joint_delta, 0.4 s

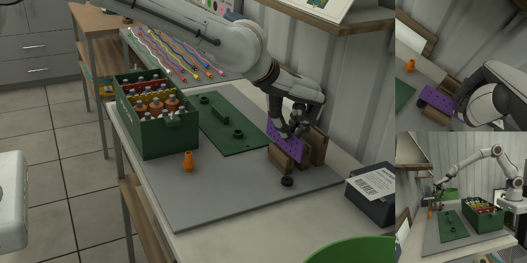R joints 13 29 87 20 27 -43, 803 -100 129, 12 1 -99, 99 4 12, 0, tips 21 55 176, 34 77 178, 9 77 178, -14 60 80, -31 59 72. Torso joints 458. Base. Camera 321 -763 612, 30 80 -52, 94 -35 0

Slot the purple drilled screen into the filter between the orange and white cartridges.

R453428566254476839499t501511496i499494498m499495498r499501499l501500500 B500500500
